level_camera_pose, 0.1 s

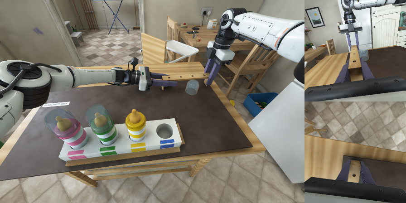R 279 356 498, -1 100 2, 12 2 -99, 36. L 101 346 475, 97 20 12, 12 2 -99, 36. Base. Head 0 46. Camera 1260, 0 72 70, 100 0 0
R570589374499600502512502401036 L525586369597520512512502401036 B500500500 E500500

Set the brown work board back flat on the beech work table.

R569590375500600502509502400026 L525587371598520510510502400000
